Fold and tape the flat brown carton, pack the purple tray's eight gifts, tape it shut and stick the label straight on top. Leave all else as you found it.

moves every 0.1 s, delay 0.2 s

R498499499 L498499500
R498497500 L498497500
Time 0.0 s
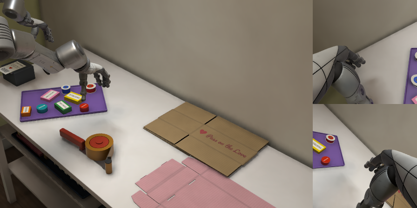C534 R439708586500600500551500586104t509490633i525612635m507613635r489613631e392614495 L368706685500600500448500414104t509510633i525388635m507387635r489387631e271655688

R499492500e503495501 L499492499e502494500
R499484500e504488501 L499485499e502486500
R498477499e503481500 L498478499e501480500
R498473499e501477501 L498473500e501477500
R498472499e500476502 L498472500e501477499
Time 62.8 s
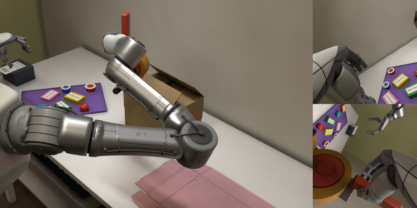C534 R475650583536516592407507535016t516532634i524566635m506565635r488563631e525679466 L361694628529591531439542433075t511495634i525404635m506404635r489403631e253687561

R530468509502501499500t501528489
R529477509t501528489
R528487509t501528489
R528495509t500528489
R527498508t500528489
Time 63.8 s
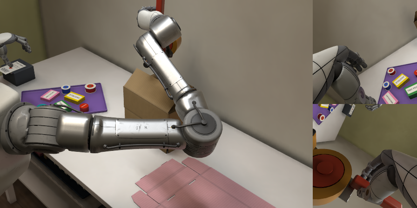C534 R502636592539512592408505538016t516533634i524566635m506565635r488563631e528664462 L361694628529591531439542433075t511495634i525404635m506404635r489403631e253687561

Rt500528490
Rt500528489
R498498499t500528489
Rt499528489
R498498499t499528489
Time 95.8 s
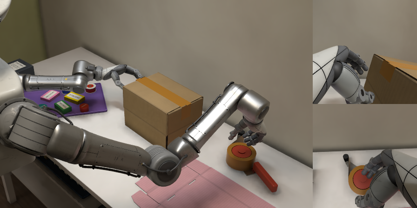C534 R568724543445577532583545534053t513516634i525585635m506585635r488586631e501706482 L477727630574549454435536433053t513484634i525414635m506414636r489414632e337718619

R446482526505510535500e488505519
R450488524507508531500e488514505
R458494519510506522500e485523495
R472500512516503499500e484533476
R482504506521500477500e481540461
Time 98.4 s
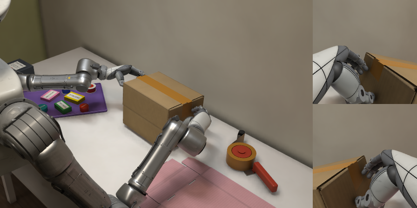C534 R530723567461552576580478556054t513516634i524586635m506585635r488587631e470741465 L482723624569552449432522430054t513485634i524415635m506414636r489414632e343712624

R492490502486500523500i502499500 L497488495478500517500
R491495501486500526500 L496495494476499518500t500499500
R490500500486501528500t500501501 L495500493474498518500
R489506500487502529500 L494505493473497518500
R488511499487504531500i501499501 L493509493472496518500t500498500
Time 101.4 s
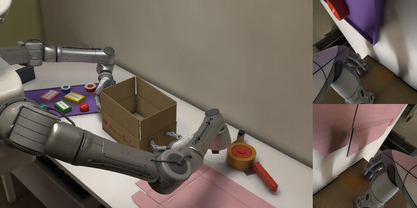C534 R507747557438519576430531435055t513514634i525585635m506585636r488587631e508701467 L457747614567519428574469560057t512487634i525414635m507414635r488414631e369693632

Rt500502499m500499498 Lt500494499i499503499m500503499
R500498498 Lt500498500i499500500m500502500
Lt500497499i500501500
R500497498502500498500 L499497500502501498500t500502500i500497501m500498500r500499500
R502489494511499489500 L496489505508502488500t499505500i500494500m500495500r500495500
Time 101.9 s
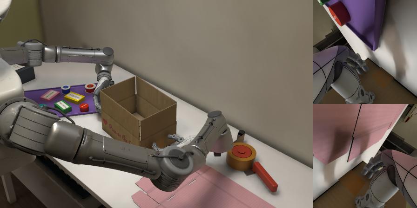C534 R509748555438520576430530435054t513515634i525585635m506586635r488587631e510699467 L455748616567520428574469560053t513484634i524415635m507414635r488414631e369692632

R506479489521498480500 L492480509516503477500t499506500i500494500m500495500
R507473485526497475500 L489474511520504472500
R507473485526497475500 L489473511521504471500
R508474486526497475500 L491475512520504471500
R509475487527497475500 L491477513520504471500
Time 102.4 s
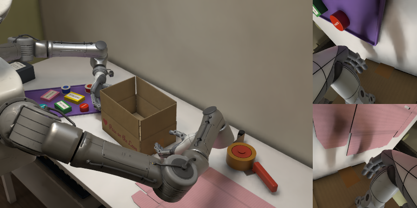C534 R512738551441514579450571450054t513516634i525585635m506586635r488587631e512695447 L452738621569513428557430542064t512489634i525409635m507409636r488409631e353686637

R509474488527497475500 L489478513520505470500
R508473488526497475500 L486478512520505471500
R507472489521493474500 L481476513520509476500
R507472491515489472500 L477474516520514482500
R508471494509485471500 L470473519521521489500
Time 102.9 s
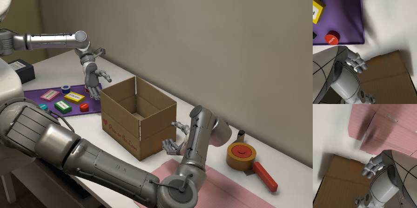C534 R516725545440505580489598485054t513515634i525585635m506586635r488587631e509693427 L447727627566505425519402510064t512489634i525409635m507409636r488409631e333682637

R508471495505483470500 L464473520522525495500
R507469495503482469500 L460472519523527497500
R505469494503482468500 L458473518523528498500
R504469494503482468500 L457474517523528498500
R504469495503482468500 L457473516524528498500
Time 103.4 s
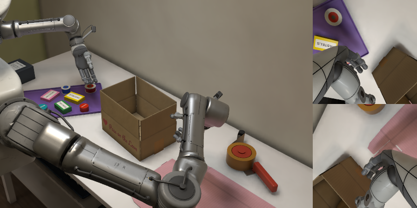C534 R520710541428537559549587505054t513515634i525585635m506586635r488587631e512681425 L426713638529533410496407464064t512489634i525409635m507409636r488409631e326668638

R504469495503482469500 L457474516524528498500
R503469495503482469500 L456474515523528499500
R502470495503483469500 L456475514523527499500
R502470495503482469500 L456475514523527498500
R502474493503482469500 L456475513523528498500
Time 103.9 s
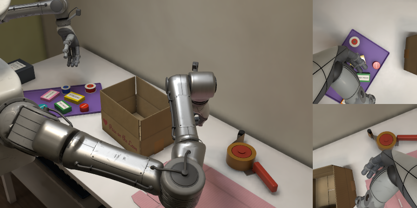C534 R523695538445573540583546531054t513516634i525585635m506586635r488587631e514670423 L402701647490569428467430437064t512489634i525409635m507409636r488409631e314653635

R503478492503482468500 L455475513523528498500
R505487490504482469500 L455475512523527498500
R506495488504482469500e491497478 L458477511521525498500
R508504485503482469500 L474485506514516499500
R510511484503482469500 L490494501505506500500
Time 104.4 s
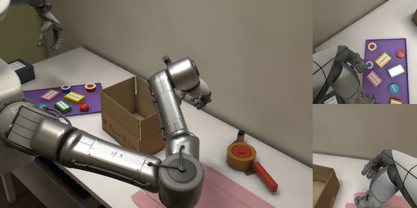C534 R527687534483593532580494560054t513516634i525585635m506586635r488587631e511665415 L378690657468591474433459438064t512489634i525409635m507409636r488409631e295628619

R512517485503482469500
R510519486503483471500
R505513489502489481500
hold
hold
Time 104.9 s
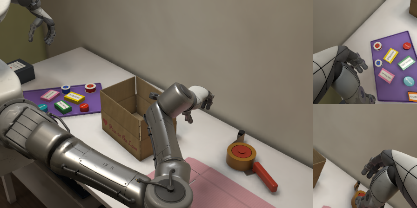C534 R533693527521591536546458578054t513516634i525585635m506586635r488587631e503670401 L376689658467592480429462441064t512489634i525409635m507409636r488409631e293624616

hold
hold
hold
R500500498
L499500499
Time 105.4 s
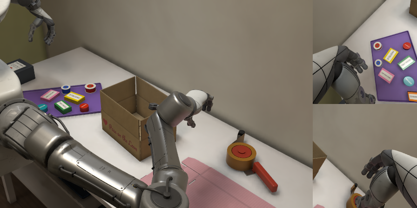C534 R533694527521591536546458578054t513516634i525585635m506586635r488587631e503670400 L376689658467592480429462440064t512489634i525409635m507409636r488409631e293624616

hold
L499500499
hold
hold
L508522488503499496500t501495500i500504500m500504500r500504500
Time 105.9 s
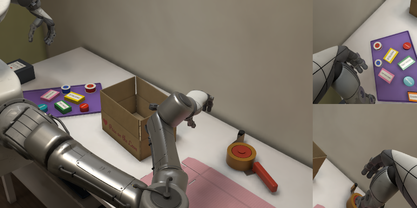C534 R533694526521591536546458578054t513516634i525585635m506586635r488587631e502670400 L375689658467592480429462440064t512489634i525409635m507409636r488409631e293624616

L517545477506499492500t500496500i500501500m500501500
L522556470506499490500t501492500i500504500m500502500
L522555470506499489500t500498500i500502500m500502500
L522556470506499489500t500498500
L522557469506499489500t500502500i500501500
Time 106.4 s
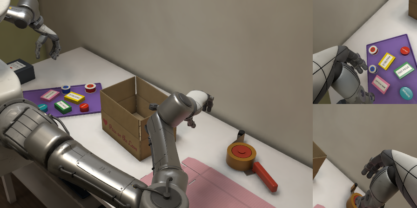C534 R533694526521591536546458578054t513516634i525585635m506586635r488587631e503670400 L384710648479597487427475436055t513483634i525413635m507412636r488413631e293627618

L522557469506498488500t500501500i500501500e502562517
L521553470506498489500e503571513
L514533480504499493500e501549508
L505513491502500497500e501523502
hold
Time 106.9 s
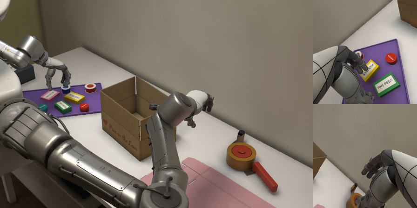C534 R533694526521591536546458578054t513516634i525585635m506586635r488587631e502670400 L395736635495600496426494433054t513484634i525414635m507413636r488413631e294655625

hold
hold
hold
L503518496
L506534493
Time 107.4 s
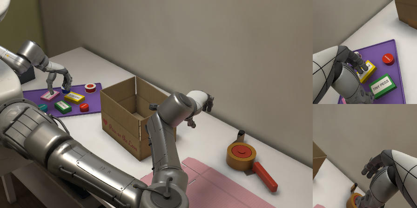C534 R533694526521591536546458578054t513516634i525585635m506586635r488587631e502670400 L396737634496600497426495433054t513484634i525414635m507413636r488413631e294656625

L506538493
L503531496
L501525497
L499521498t500499500i500502500m500502500r500502500
L499513499t501495500i500505500m500506500r500505500
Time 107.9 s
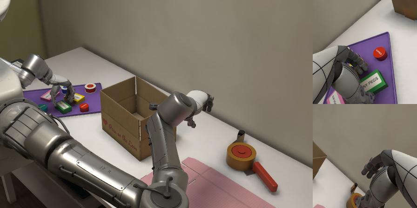C534 R533694526521591536546458578054t513516634i525585635m506586635r488587631e502670400 L398753632496600497426495433054t513484634i525414635m507413636r488413631e296675624

Lt501492500i500508500m500509500r500509500
Lt502490500i500510500m500511500r500510500
Lt502491500i500505500m500506499r500505500
Lt500499500i500501500m500501499r500505500
Lt500493499i500502499m500501499r500501500
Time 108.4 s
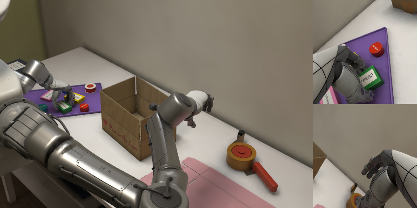C534 R533694526521591536546458578054t513516634i525585635m506586635r488587631e502670400 L398757632496600497426495433041t514479635i525422636m507422636r488422632e296678624

Lt501489498i499505499m500502499r500502499
L500497499t501487498m500503499
L500485499t501487498i500507499m500505499
L503470498500501500500t501487498i500507499r501501500
L514458493500509501500t501487498
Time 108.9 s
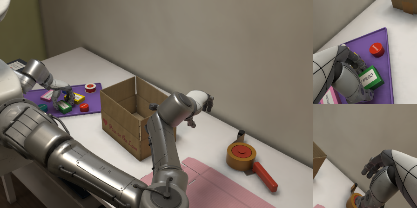C534 R533694526521591536546458578054t513516634i525585635m506586635r488587631e502670400 L398754632496600497426495433041t514478634i525422636m507421636r488422631e296676624

L527452488501518502500t501487498
L536449485502523503500t501487498
L540449483502525503500t501487498e533480519
L541448482501526503500t501487498
L541448482501527503500t501487498
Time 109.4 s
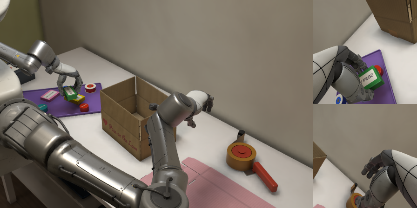C534 R533694526521591536546458578054t513516634i525585635m506586635r488587631e503670400 L412731626492600501409493459040t514478634i525422636m507422636r489422632e306664631

L541448482502527503500t501488498
L541449482502526503500t501488498
L542452481501526503500t501487498
L544458480501526503500t501487498
L547471479501526503500
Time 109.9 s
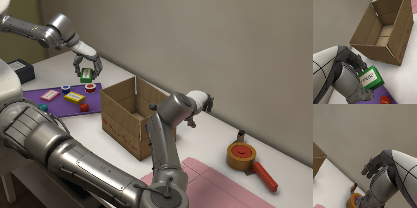C534 R533694526521591536546458578054t513516634i525585635m506586635r488587631e502670400 L434704617488599509401487505040t514478634i525422636m507422636r489422632e330657640

L552484477502526503500
L556498476502526503500
L558507475502526502500
L558512475502526502500
L556516476502526502500
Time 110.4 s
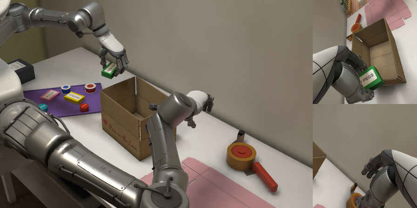C534 R534694526521591536546458578054t513516634i525585635m506586635r488587631e502670400 L462698606488598518416480550040t514478634i525422636m507422636r489422632e367659640

L547524479501523502500
L536534484501518501500
L522546491501510500500
L510557497
L502564500
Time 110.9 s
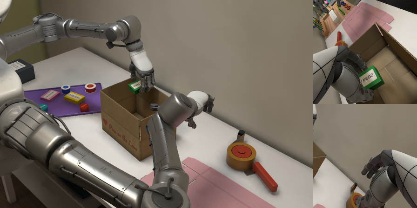C534 R534694526521591536546458578054t513516634i525585635m506586635r488587631e502670400 L486713596491597524440476576040t514478634i525422636m507422636r489422632e394667630

L498567501e498536493
L497568501e497535492
L498564501
L497549502
L497532501
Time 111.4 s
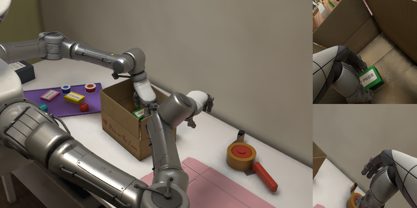C534 R534694526521591536546458578054t513516634i525585635m506586635r488587631e502670400 L487746595491597524440476576040t514478634i525422636m507422636r489422632e394684626

L497515502
L497505501
hold
hold
hold
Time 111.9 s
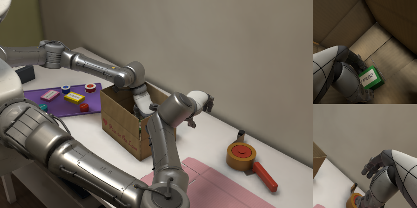C534 R534694526521591536546458578054t513516634i525585635m506586635r488587631e502670400 L486755596492597524439476576040t514478634i525422636m507422636r489422632e393689624

hold
hold
L498499501
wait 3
Lt501494499i500503500m500502500
Lt500501500i500501500m500501500r500501500
Li500499500m500499500r500499500
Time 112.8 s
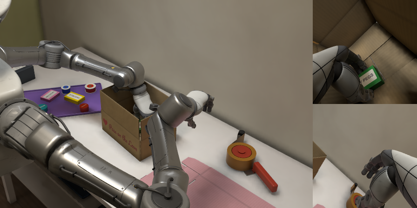C534 R534694526521591536546458578054t513516634i525585635m506586635r488587631e502670400 L486755596492597524439476576041t514478634i525422636m507422636r489422632e393689625

hold
Lt500500499i500498500m500498500r500498500
Lt500501500r500498500
Lt499504500i500495500m500495500r500495500
Lr500495500
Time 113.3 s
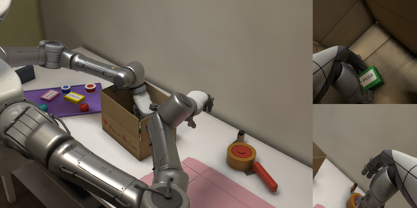C534 R534694526521591536546458578054t513516634i525585635m506586635r488587631e502670400 L486755596492597524439476576045t513481634i525420636m507419636r489420632e393689625

Lt500502500
hold
L498491500t500499500
L498476500i500498500
L499456500i500499500
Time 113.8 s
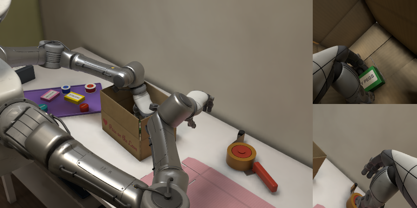C534 R534694526521591536546458578054t513516634i525585635m506586635r488587631e502670400 L486754596492597524439476576052t513484634i525416636m507415636r489415632e393689625

L499440500
L498431500t500503500i500498500m500497500r500497500
L498429501t499506500i500494500m500494500r500494500
L494433503t499509500i500492500m500491500r500491500e502462507
L487439507m500494500e494463509
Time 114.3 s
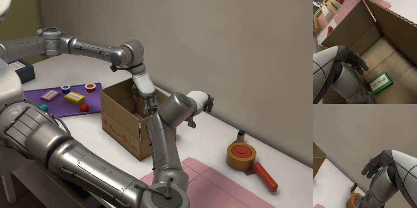C534 R533694526521591536546458578054t513516634i525585635m506586635r488587631e502670400 L486721596493597524439476576060t512487634i525411636m507411636r489411632e393673629

L474449514499498500500m500497499
L461461523497495499500
L449473530496493498500
L442481534496493499500
L440489535496493499500
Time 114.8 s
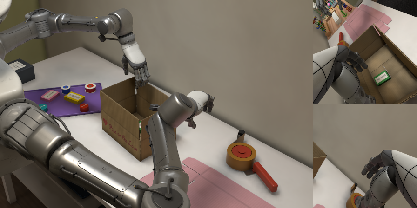C534 R534694526521591536546458578054t513516634i525585635m506586635r488587631e502670400 L471700605493597521435480573069t512492634i525407636m507407635r489406632e377660638

L441498534496493499500
L442510534496493499500
L443520534496493499500e434496498
L443527534497494499500
L442530533497494499500
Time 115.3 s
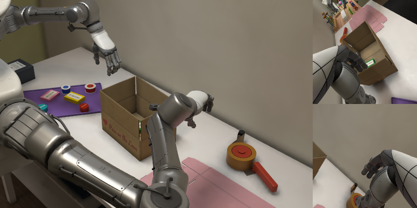C534 R533694526521591536546458578054t513516634i525585635m506586635r488587631e502670400 L439703624495599513425487565069t512492634i525407636m507406635r489406632e341658641

L443530532497493498500
L444530532497493498500
L444530532497493499500
L444530532496494499500
L444530533497494499500
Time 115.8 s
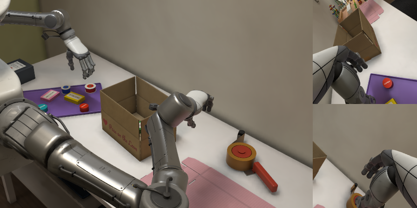C534 R533694526521591536546458578054t513516634i525585635m506586635r488587631e502670400 L409720641497600507417494556069t512492634i525407636m507406635r489406632e311653634

L445530532497493498500
L444530532497493498500
L444529532497494499500e488494492
L456522525498495500500
L478511512
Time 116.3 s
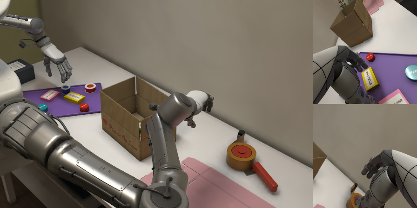C534 R533694526521591536546458578054t513516634i525585635m506586635r488587631e502670400 L383734657500600501412500547069t512492634i525407636m507406635r489406632e298647626

hold
hold
hold
hold
hold
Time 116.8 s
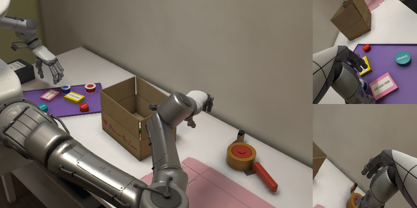C534 R533694526521591536546458578054t513516634i525585635m506586635r488587631e502670400 L378737660500600500411500545069t512492634i525407636m507406635r489406632e297647626

L500499498
hold
L501499498
hold
hold
L497517494
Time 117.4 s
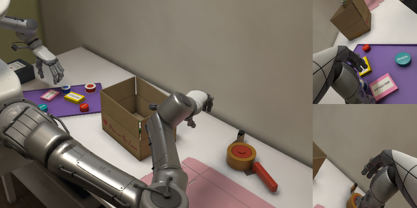C534 R533694526521591536546458578054t513516634i525585635m506586635r488587631e502670400 L378737660500600500411500545069t512492634i525407636m507406635r489406632e297647626

L495534490500499499500
L496537490
L498529495
L500525497
L499521498i500501500m500502500r500501500
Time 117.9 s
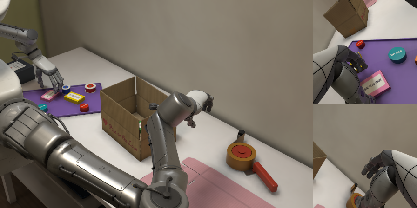C534 R533694526521591536546458578054t513516634i525585635m506586635r488587631e502670400 L377751657501600500410501544069t512492634i525407636m507406635r489406632e297654627

L499512498t501496500i500504500m500505500r500505500
Lt501493500i500508500m500508500r500508500
Lt502490500i500510500m500510500r500510500
L500499499t502490500i500511500m500511500r500511500
Lt502490500i500505500m500505500r500505500
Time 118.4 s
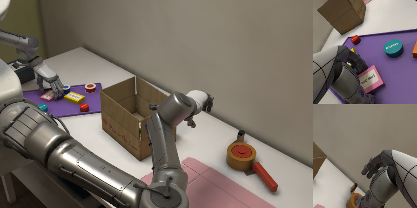C534 R533694526521591536546458578054t513516634i525585635m506586635r488587631e502670400 L377757657501600500410501544056t513486634i525414636m507414635r489413632e298658627

Lt500500499i500501500m499500500
Lt500494499i499502499m500500499r500501499
Lt500490499i499505499m500502499
Lt501488499i499506499
L499497499t501487498i500507499m500504499
L500484499t501488498
L504471497t500488498
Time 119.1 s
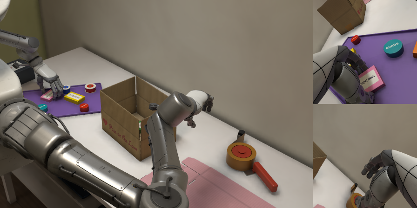C534 R533694526521591536546458578054t513516634i525585635m506586635r488587631e502670400 L377757657501600500410501544050t513483634i525418635m507417635r489417631e298658627

L519463487500502500500t500488499m500504500
L535463476500504499500t500488499i499507499
L545464470500505499500t500488499
L549465467500505499500t500488498e514499508
L550465466500506498500t500488498e519504511
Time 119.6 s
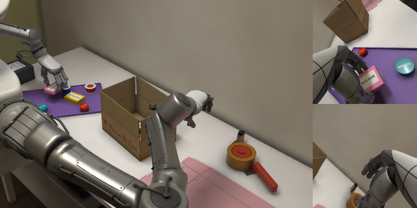C534 R533694526521591536546458578054t513516634i525585635m506586635r488587631e502670400 L392738647501600500413501549050t513483634i525418635m507418635r489417631e299651628

L551465466501506498500t500488498e521509512
L551465466500506498500t500488499e527511514
L550466466500505498500t500488499
L550466466500505498500t500488499
L551465466500506498500t500488498
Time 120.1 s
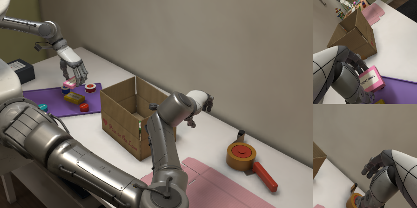C534 R533694526521591536546458578054t513516634i525585635m506586635r488587631e502670400 L417722631503600501418502557050t513483634i525418635m507418635r489417631e311654634

L551465467500506498500t500488498
L550465466500506498500t500488498
L550466466500505498500t500488499
L550467466500505498500t500488499e560501507
L551472466501506498500t500488499
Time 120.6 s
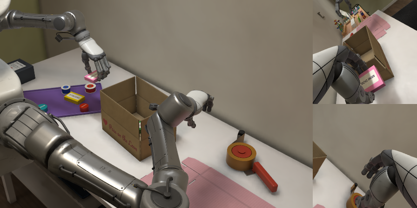C534 R533694526521591536546458578054t513516634i525585635m506586635r488587631e502670400 L444704613505600501424503565049t513483634i525418635m507418635r489417631e337660641

L551480466501506498500t500488498
L553492464500506498500t500488498
L554502464500505498500t500488498
L555510464500505498500t500488499
L553515465501505497500t500488499m500504499e559513481
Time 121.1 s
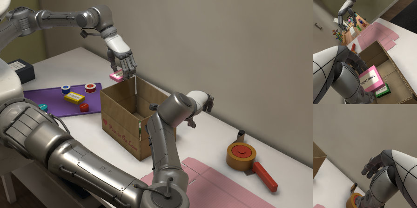C534 R533694526521591536546458578054t513516634i525585635m506586635r488587631e502670400 L475697593507600501432504573049t513483634i525418635m507418635r489417631e370662639

L546524469501505497500t500488499e550514480
L537533475500504498500t500488499i500507499
L524545484500503498500t500488498r500501500
L512557492t500488498
L504565498t500488498
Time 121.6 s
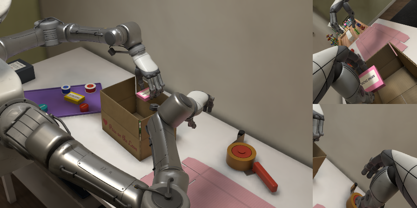C534 R534694526521591536546458578054t513516634i525585635m506586635r488587631e502670400 L495711580509600501438504578049t513484634i525418635m507418635r489417631e394671629

L499569501t500488499
L497571502t500488499
L497568501t500488499e497535488
L497552501t500488498
L497533501t500488498m499504499
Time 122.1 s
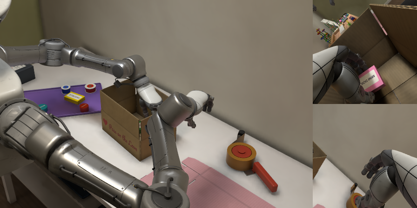C534 R533694526521591536546458578054t513516634i525585635m506586635r488587631e502670400 L497746579510600501438505578049t513484634i525418635m507418635r489417631e394690623

L497515501t500488498
Lt500488499
L498500501t499488499
Lt499488499
Lt499487498m500504499
